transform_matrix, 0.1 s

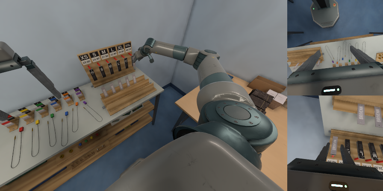R 799 -472 180, 70 -1 -71, 1 100 0, 45. L 473 130 373, 0 0 -100, 0 100 0, 128. Base. Camera 119 -48 620, 53 -39 -75, -60 -80 0
right matrix: -0.710 0.010 0.704 0.799 0.006 1.000 -0.008 -0.472 -0.704 -0.002 -0.710 0.180; gripper: 0.045
left matrix: -1.000 0.000 -0.003 0.473 0.000 1.000 0.002 0.130 0.003 0.002 -1.000 0.373; gripper: 0.128
base: 0.000 0.000 0.000

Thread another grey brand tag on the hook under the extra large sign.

right matrix: -0.761 0.010 0.649 0.749 0.007 1.000 -0.006 -0.447 -0.649 0.000 -0.761 0.164
left matrix: -1.000 0.000 -0.002 0.473 0.000 1.000 0.000 0.130 0.002 0.000 -1.000 0.373
